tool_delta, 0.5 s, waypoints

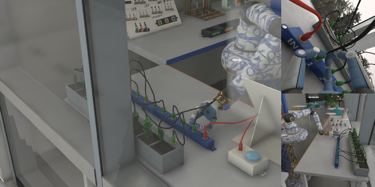R 160 947 1511, -73 14 -67, -64 -50 59, 4, tips 0 -13 134, 3 5 133, -10 5 132. Base. Camera 1013, -2 47 88, 100 5 0

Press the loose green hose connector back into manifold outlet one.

R504503499500500500539t500486499i526511498m487507501 B500500500
